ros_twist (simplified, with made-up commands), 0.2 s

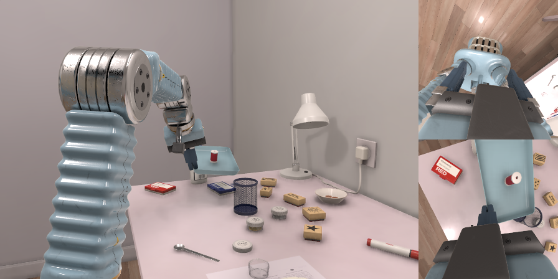R 352 -640 791, 25 -44 -86, -62 -76 21, 2. L 313 -13 920, 0 0 -100, 0 -100 0, 94. Camera -321 -80 1010, 72 -67 -18, -68 -73 -2

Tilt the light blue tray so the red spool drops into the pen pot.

right_twist: {linear: {x: -0.007, y: 0.002, z: 0.021}, angular: {x: -0.04, y: -0.32, z: 0.00}}
right_gripper: {position: 0.000}
left_twist: {linear: {x: 0.000, y: 0.000, z: 0.000}, angular: {x: 0.00, y: 0.00, z: 0.00}}
left_gripper: {position: 0.094}
